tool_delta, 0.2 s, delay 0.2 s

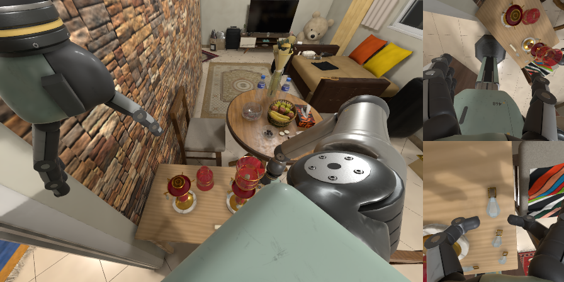R 298 827 390, 2 100 0, 99 -2 -16, 42, tips 0 -30 129, 23 103 129, 0 29 130, -23 101 131. L -158 191 156, 0 100 0, 78 0 63, 126, tips 0 76 145, 23 -74 147, 0 -74 147, -23 -74 147. Base. Camera 862, 0 74 67, 100 0 0

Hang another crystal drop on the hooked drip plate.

R498500519500500503496t500501500i500500501m500499500r500502498 L500500500500500500500 B500500500
